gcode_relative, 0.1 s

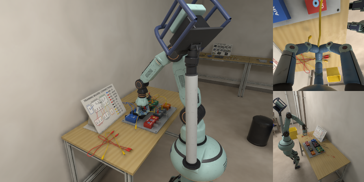R 352 -47 993, 0 0 -100, -75 66 0, 0, tips 0 -7 133, 7 5 133, -5 4 133. Base. Camera -203 926 1661, 48 -78 -39, -85 -53 0

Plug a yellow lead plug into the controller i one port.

G91 G1 X4.5 Y5.7 Z-6.0 A0.2 B-0.2 C1.2 S0.0
